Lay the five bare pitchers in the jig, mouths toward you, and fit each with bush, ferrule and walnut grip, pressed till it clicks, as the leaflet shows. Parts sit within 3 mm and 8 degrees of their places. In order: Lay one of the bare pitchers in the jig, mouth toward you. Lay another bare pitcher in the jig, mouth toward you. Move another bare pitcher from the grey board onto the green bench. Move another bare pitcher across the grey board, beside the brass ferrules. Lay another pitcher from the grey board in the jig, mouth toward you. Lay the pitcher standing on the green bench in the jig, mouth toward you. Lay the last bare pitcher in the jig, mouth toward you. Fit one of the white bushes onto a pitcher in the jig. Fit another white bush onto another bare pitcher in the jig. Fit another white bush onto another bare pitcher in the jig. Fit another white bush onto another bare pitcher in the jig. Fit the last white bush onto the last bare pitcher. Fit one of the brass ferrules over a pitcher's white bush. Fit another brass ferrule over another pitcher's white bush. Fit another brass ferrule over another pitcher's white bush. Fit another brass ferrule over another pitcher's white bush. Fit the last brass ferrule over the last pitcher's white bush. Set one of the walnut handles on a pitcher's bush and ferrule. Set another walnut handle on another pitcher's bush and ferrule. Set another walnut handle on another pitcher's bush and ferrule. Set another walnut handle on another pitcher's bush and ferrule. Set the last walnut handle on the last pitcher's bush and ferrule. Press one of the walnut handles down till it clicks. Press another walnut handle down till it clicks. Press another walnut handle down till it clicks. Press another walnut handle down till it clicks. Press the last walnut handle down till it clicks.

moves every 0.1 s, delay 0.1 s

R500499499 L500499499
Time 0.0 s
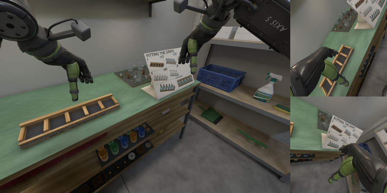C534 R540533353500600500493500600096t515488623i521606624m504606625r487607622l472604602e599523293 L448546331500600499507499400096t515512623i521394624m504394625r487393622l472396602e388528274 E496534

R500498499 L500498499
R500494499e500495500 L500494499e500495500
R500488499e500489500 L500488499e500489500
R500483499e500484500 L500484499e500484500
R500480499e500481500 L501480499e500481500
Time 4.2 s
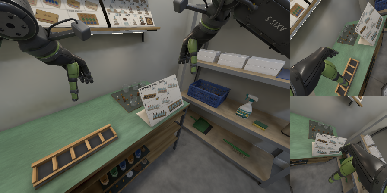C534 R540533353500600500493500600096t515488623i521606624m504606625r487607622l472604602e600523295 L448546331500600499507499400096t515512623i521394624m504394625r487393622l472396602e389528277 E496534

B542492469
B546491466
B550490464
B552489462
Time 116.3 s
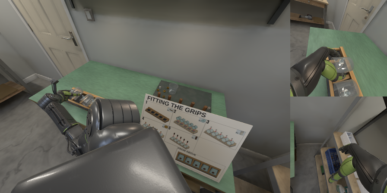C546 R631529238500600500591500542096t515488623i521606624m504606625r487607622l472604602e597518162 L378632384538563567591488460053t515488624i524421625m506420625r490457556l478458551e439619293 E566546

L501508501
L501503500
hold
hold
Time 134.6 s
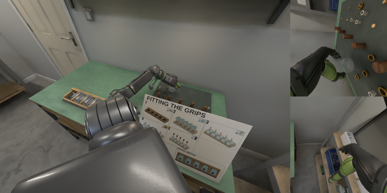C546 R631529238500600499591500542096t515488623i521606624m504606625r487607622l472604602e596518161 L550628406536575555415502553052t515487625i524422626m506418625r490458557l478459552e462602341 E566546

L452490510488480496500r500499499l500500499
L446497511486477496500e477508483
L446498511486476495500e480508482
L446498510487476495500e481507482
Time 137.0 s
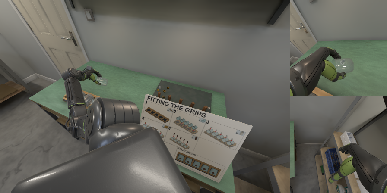C546 R631529238500600500591500542096t515488623i521606624m504606625r487607622l472604602e597518161 L411621408538588528530518406052t515487625i524422626m506418625r490457556l478459551e431608308 E566546

L447499483499475487500
L447499482500475487500
L447500480501476488500
L449499479502477488500e495496498
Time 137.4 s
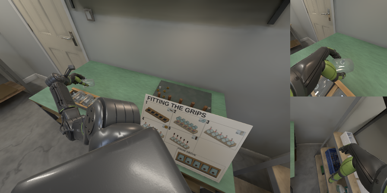C546 R631529238500600500591500542096t515488623i521606624m504606625r487607622l472604602e597518161 L387621401542580543565507424052t515487624i524422626m506418625r490457556l478459551e428606305 E566546

L451499479503477488500
L457499482503479489500
L463500484503483491500
L472506487502487493500
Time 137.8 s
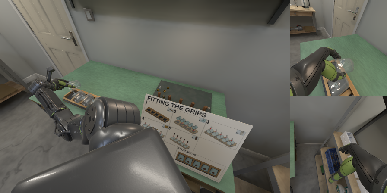C546 R631529238500600500591500542096t515488623i521606624m504606625r487607622l472604602e597518161 L366621393539570560586496449052t515487624i524422626m506418625r490457556l478459551e425603304 E566546

L481513491501490495500
L491514495500494498500e498499496
L498511498e498499495
L500507499e499500497
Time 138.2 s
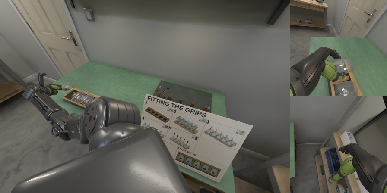C546 R631529238500600500591500542096t515488623i521606624m504606625r487607622l472604602e597518161 L358626390535567565591491460052t515487624i524422626m506418625r490457556l478459551e424602303 E566546

L501503500
hold
hold
hold
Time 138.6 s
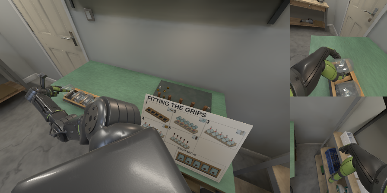C546 R631529238500600500591500542096t515488623i521606624m504606625r487607622l472604602e597518161 L358628390535567565591491460052t515487624i524422626m506418625r490457556l478459551e424602303 E566546

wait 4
L503498500
hold
hold
hold
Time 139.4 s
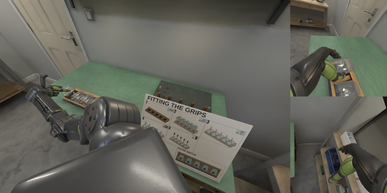C546 R631529238500600500591500542096t515488623i521606624m504606625r487607622l472604602e597518161 L358628391535567565591491460052t515487624i524422626m506418625r490457556l478459551e424602303 E566546

L501502499502500499500
L502506499504499498500
L502509499504499498500
L502511499
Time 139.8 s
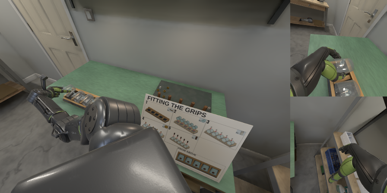C546 R631529238500600500591500542096t515488623i521606624m504606625r487607622l472604602e597518161 L359631391536563568591491460052t515487624i524422626m506418625r490457556l478459551e425603303 E566546

L502510500
L502507501
hold
hold
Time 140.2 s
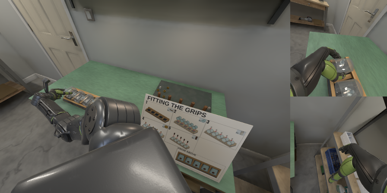C546 R631529238500600500591500542096t515488623i521606624m504606625r487607622l472604602e597518161 L359635391536563569591491460052t515487624i524422626m506418625r490457556l478459551e426604304 E566546

hold
L500499499
L500501499
L501503500
L501504499
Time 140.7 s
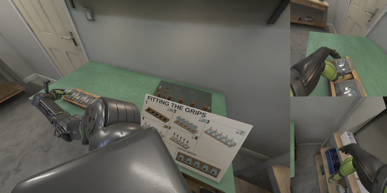C546 R631529238500600500591500542096t515488623i521606624m504606625r487607622l472604602e597518161 L359635391536563568591491460052t515487624i524422626m506418625r490457556l478459551e426604304 E566546

L501503499
L501502499
L501501499
hold
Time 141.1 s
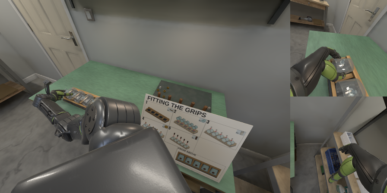C546 R631529238500600500591500542096t515488623i521606624m504606625r487607622l472604602e597518161 L359637391536563568591491460052t515487624i524422626m506418625r490457556l478459551e426604304 E566546

hold
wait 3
L500498500
L500497500
L500497500
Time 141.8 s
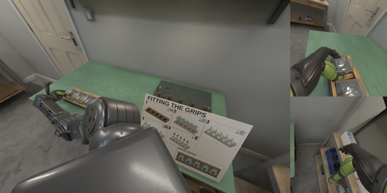C546 R631529238500600500591500542096t515488623i521606624m504606625r487607622l472604602e597518161 L358637391536563569591491460052t515487624i524422626m506418625r490457556l478459551e426603305 E566546

Lt502473495i499513498m499515497
Lt500491499i500504499m500505499
L501499499t500501500i500499500m500499500
Lt500503500i500497500m501497500
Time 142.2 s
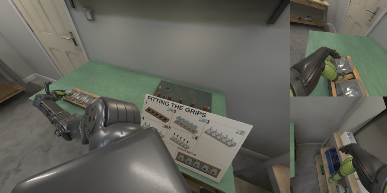C546 R631529238500600500591500542096t515488623i521606624m504606625r487607622l472604602e597518161 L358637391536563568591491460054t515489624i524422625m506417625r490457556l478459551e426603305 E566546

Lt500504500i500495500m500495500
Lt500505500i500494500m500494500r500500503l501501504
Lt500502500m500498500r500501504l500501503
Lt500499500i500498500m500503500r500502507l501502506
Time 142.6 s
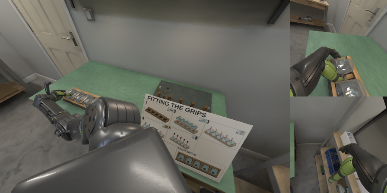C546 R631529238500600500591500542096t515488623i521606624m504606625r487607622l472604602e597518161 L358637391536563569591491460065t515493625i524416626m506412625r490458559l478459553e426603305 E566546

Lr500501504l500501503
Lr500499503l500500503
Lr500500502l500500502
L501496500
L501489500t500499500r500500502
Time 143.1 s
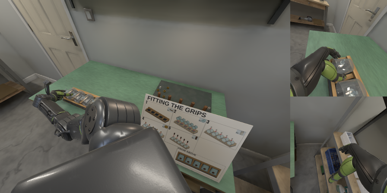C546 R631529238500600500591500542096t515488623i521606624m504606625r487607622l472604602e597518161 L358637391536563569591491460061t515492625i524415626m506416625r490459564l478461558e426603305 E566546

L501480499r500500502l501500501
L500473499r500501501
L502469500500501500500t500495500i500506500m500506500r500501501
L510464506498503501500t500489500i500512500m500512500l500500501
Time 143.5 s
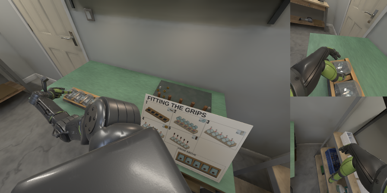C546 R631529238500600500591500542096t515488623i521606624m504606625r487607622l472604602e597518161 L358628391536563569591491460060t515491625i524415626m506416625r490459566l479461559e424602303 E566546

L520462513495507503500t500489500i500512500m500512500
L534476523492512505500t500489500i500512500m500512500
L545493530490515507500t500491500i500506500m500505500
L551501532489517508500t500497500i500505500m500505500e506497519
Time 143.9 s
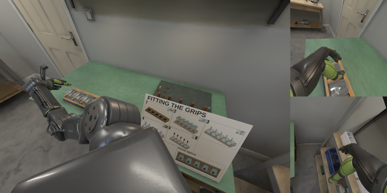C546 R631529238500600500591500542096t515488623i521606624m504606625r487607622l472604602e597518162 L369618398541571557586491449033t515478625i524430626m506431626r490460566l479461560e423600306 E566546

L553502530488517508500t500496500m500502500
L555502527488517507500t501494499i499505499m500505499r500500499l500500499
L556502523488516507500t500499500i500501500m500501500r499500500l501500500
L557502520489516508500t500499500r499500500
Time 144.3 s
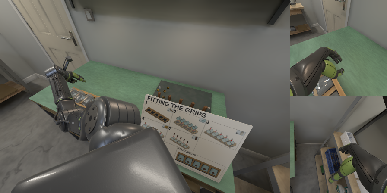C546 R631529238500600500591500542096t515488623i521606624m504606625r487607622l472604602e597518161 L393620410543585532572490431022t515472624i524435625m506435625r490460566l479461559e426598314 E566546

L558503518489516508500t500501500i500498500m500498500r500500501
L559503515490515507500
L560503512491514507500
L560503508491514507500
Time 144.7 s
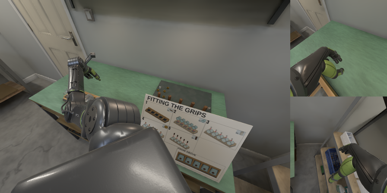C546 R631529238500600500591500542096t515488623i521606624m504606625r487607622l472604602e597519161 L418623417537593508556485418024t515472624i524434625m506434625r490460566l479461560e429596322 E566546

L560502505492514507500
L560502504494513507500
L560503502495513507500
L560504500496512506500e510494516
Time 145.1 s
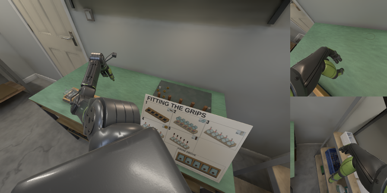C546 R631529238500600499591500542096t515488623i521606624m504606625r487607622l472604602e597519161 L444625419525596491540481411024t515472624i524434625m506433625r490460567l479461560e434595329 E566546

L560503499497511506500e511493517
L560503499498511506500e513493518
L561503498499511505500e515492519
L560503498501509504500e516492518
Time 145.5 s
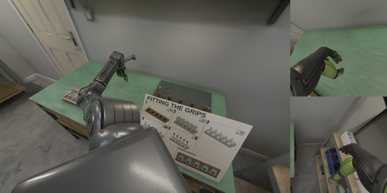C546 R631529238500600499591500542096t515488623i521606624m504606625r487607622l472604602e596518161 L471628419513598483526480406024t515472624i524434625m506433625r490460567l479461560e440592336 E566546

L560503498502508504500e518490519
L560504498503508504500
L560503499505507503500
L560503500506506502500
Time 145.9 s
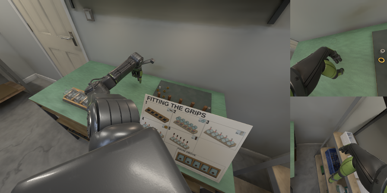C546 R631529238500600499591500542096t515488623i521606624m504606625r487607622l472604602e596518161 L497630418504599485515485402024t515472624i524434625m506433625r490460567l479461560e449587345 E566546

L559503501507505501500
L556504502507504500500
L552504502507504500500
L541510501506503500500
